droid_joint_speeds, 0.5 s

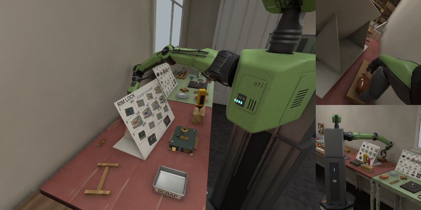R joints -58 97 43 73 63, 300 -641 96, -2 4 -100, 74 68 1, 66, tips 15 6 124, 24 87 125, 7 87 126, -10 40 66. Torso joints 642. Base. Camera 572 261 550, -40 -80 -45, -90 43 3

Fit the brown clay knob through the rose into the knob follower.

[-0.01, -0.02, 0.08, -0.14, -0.06, 0.32, 0.000, 0.000, 0.000, 0.000, 0.000, 0.000, 0.000, 0.000, 0.000, 0.000, 0.000, 0.000, 0.000, 0.000, 0.000, 0.000]
